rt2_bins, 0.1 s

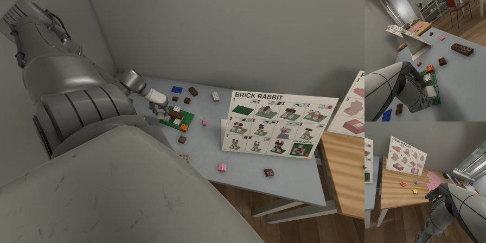R 589 -381 355, 0 0 -100, 100 -2 0, 104, tips 9 -10 133, 25 112 135, 7 113 135, -11 113 131. L 307 557 76, 0 0 -100, -74 67 0, 14, tips 15 -29 134, 17 -71 135, 7 -49 68, -11 -47 60. Base. Head 55 55. Camera 95 60 766, 33 47 -82, 82 -57 0

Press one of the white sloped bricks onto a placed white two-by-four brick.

0 128 128 128 128 128 128 0 128 128 128 128 128 128 128 128 128 128 128 128 133 127 128 129 128 114 255 128 128 128 128 128 128 128 128 128 128 128 128 128 128 128 128 128
